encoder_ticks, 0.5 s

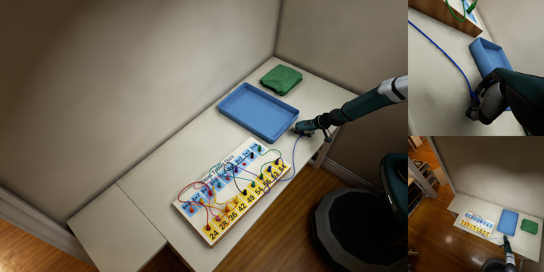R joints 31 18 132 -9 -20, 464 -235 2, -6 -20 -98, 97 -26 0, 7, tips 17 31 106, 18 63 107, 6 44 74. Torso joints 486. Base. Camera 760 633 1098, 14 -59 -79, -99 -13 -8
2395,2258,3551,1944,1824,7,17,31,106,18,63,107,6,44,74,486,0,0,2048

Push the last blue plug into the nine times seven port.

2390,2263,3565,1901,1742,5,18,32,106,18,61,108,6,44,74,486,0,0,2048
